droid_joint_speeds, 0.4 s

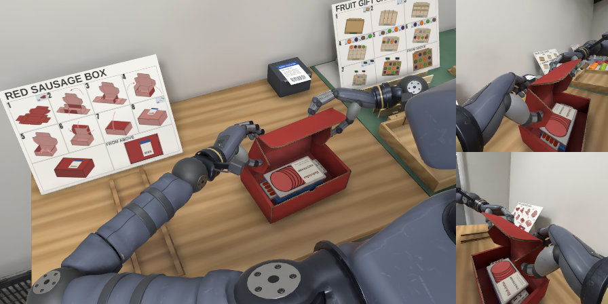R joints 35 53 -38 105 112 -42 -21, 515 -118 181, -6 70 -71, 69 55 48, 50, tips 16 15 124, 21 81 125, 4 79 125, -12 79 122, -27 81 110. L joints 59 60 -76 118 77 -11 26, 498 66 179, 6 -70 -71, -77 42 -48, 49, tips 17 -15 124, 21 -80 125, 4 -79 125, -13 -79 121, -28 -82 109. Torso joints 701. Base. Camera -54 317 832, 65 -20 -74, -34 -94 -4

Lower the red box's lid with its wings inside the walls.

[-0.41, 0.07, 0.21, 0.19, 0.10, 0.21, -0.47, 0.50, -0.002, -0.002, 0.003, 0.000, -0.003, 0.000, 0.000, 0.000, 0.000, 0.000, 0.000, 0.000, 0.000, 0.000, 0.000, -0.57, 0.01, 0.39, 0.16, -0.83, 0.07, 0.30, 0.50, -0.003, 0.000, 0.002, 0.000, 0.000, 0.000, 0.000, 0.000, 0.000, 0.000, 0.000, 0.000, 0.000, 0.000, 0.000, 0.000, 0.000, 0.000, 0.000]
